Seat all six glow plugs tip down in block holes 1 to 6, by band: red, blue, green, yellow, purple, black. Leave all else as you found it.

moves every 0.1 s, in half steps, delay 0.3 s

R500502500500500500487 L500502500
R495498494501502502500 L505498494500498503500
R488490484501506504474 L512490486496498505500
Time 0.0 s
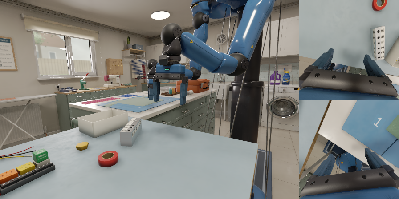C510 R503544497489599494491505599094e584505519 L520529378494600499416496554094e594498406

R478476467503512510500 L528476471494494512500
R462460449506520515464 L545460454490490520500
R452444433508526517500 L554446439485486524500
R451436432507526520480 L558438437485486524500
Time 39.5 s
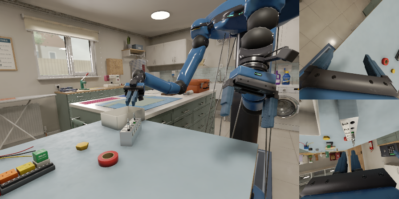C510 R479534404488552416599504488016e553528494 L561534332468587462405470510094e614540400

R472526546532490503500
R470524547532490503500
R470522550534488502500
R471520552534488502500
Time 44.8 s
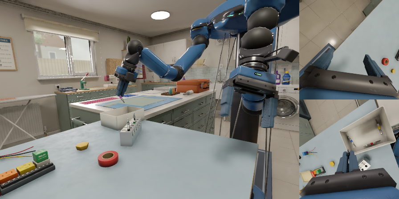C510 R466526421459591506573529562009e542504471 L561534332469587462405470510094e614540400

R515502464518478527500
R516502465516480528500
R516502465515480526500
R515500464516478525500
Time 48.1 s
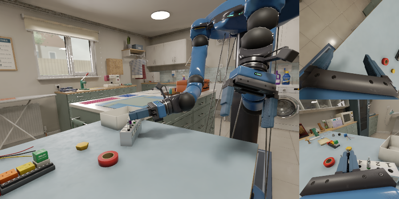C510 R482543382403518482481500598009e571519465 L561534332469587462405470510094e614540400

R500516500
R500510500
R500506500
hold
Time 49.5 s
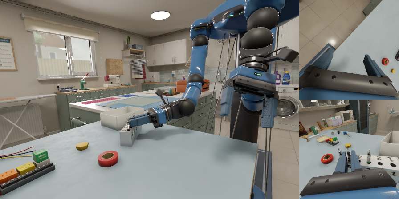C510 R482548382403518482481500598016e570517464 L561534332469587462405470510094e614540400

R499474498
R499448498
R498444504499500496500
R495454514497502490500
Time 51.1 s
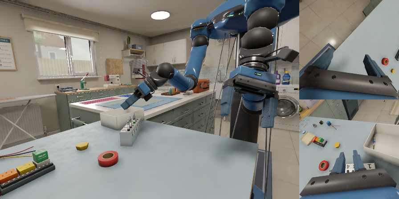C510 R473536398423563490502518598027e561518469 L561534333468587462405470510094e614540400

R482504536493510468500
R482510536492510466500
R481516534492510466500
R481522534492510466500
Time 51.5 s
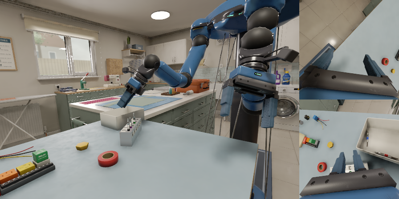C510 R469536406441580491515522596027e553514470 L561534333468587462405470510094e614540400

R482528536492510466500
R482532536492510466500
R482530536492510466500
R482524533492510469500
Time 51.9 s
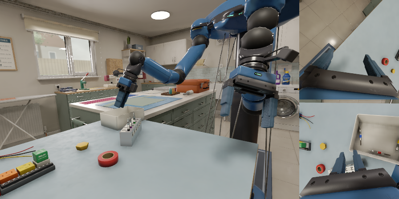C510 R465539414463592489528522593027e543508473 L561534332468587462405470510094e614540400

R488516524493508478500
R494510515496506485500
R498504507
hold
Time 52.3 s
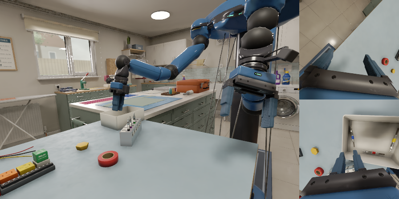C510 R461545422486598485540519589027e534501477 L561534333468587462405470510094e614540400

hold
hold
R500512500500498500490
R501522502
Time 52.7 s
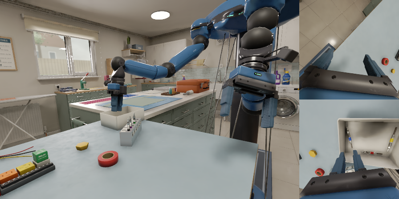C510 R460546424492598484544518588027e531498478 L561534332469587462405470510094e614540400

R501536502
R500550500500498500500
R500556500500496500500
R500554500
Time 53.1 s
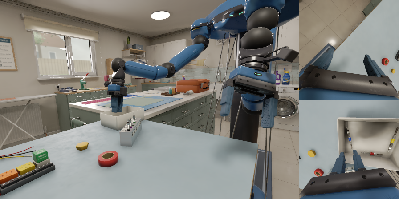C510 R460548424492598484543518588027e531499478 L561534333469587462405470510094e614540400

R500546500500498500500
R499536498
R499524498498498501500
R500516500
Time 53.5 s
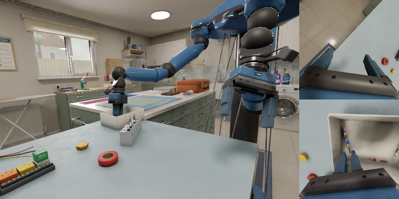C510 R461560424493598484541518589017e531499478 L561534332469587462405470510094e614540400

hold
R500504500
R500504500500500500483
hold
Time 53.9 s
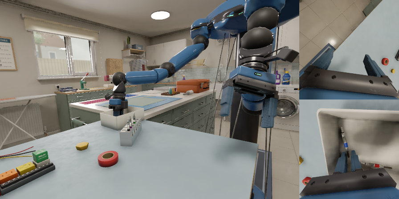C510 R460565424493598483540518590017e530498478 L561534332469587462405470510094e614540400

hold
hold
hold
R499502498
hold
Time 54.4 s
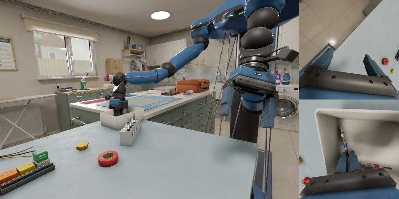C510 R461565424493598483540518590006e531498478 L561534332469587462405470510094e614540400

hold
R505498506504500499500
R512496516506500498500
R523498530511500494500
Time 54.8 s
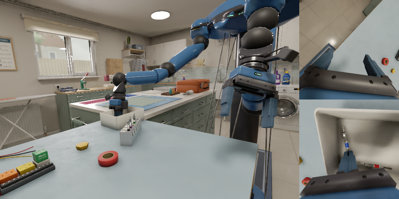C510 R461565424493598483540518590004e530498478 L561534333469587462405470510094e614540400

R531498544515500494500
R534500549517500492500
R532504543515500494500
R523506530511500494500
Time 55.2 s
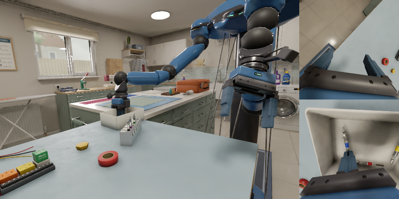C510 R464564429495599490541511591004e533502479 L561534332469587462405470510094e614540400

R513508518508500497513
R506506508
R501504502502500499500
R500502500
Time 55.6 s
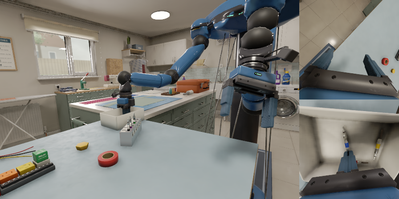C510 R470565437499600499541501591004e537509482 L561534333469587462405470510094e614540400

hold
hold
hold
R492500503
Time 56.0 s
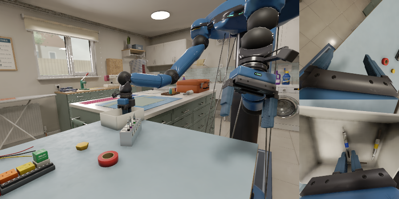C510 R471565437500600500541500591017e537509482 L561534332469587462405470510094e614540400

R485498506
R470498513
R459502518
R456504521
